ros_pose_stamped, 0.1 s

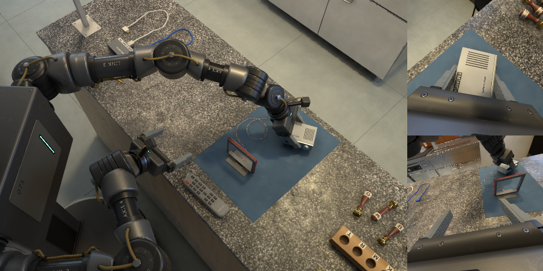R 450 153 1011, 58 67 -47, 76 -65 0, 110. L 844 273 896, 59 -16 -79, -26 -96 0, 75. Camera 597 -343 1957, -6 49 -87, 100 7 -3
right_pose: {position: {x: 0.4495, y: 0.1527, z: 1.0115}, orientation: {x: -0.780, y: -0.357, z: -0.468, w: 0.213}}
right_gripper: {position: 0.1098}
left_pose: {position: {x: 0.8438, y: 0.2726, z: 0.8955}, orientation: {x: 0.938, y: -0.126, z: 0.321, w: 0.044}}
left_gripper: {position: 0.0748}

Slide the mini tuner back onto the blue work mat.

right_pose: {position: {x: 0.4492, y: 0.1529, z: 1.0116}, orientation: {x: -0.779, y: -0.356, z: -0.469, w: 0.214}}
left_pose: {position: {x: 0.8440, y: 0.2722, z: 0.8835}, orientation: {x: 0.937, y: -0.126, z: 0.322, w: 0.044}}
left_gripper: {position: 0.0648}
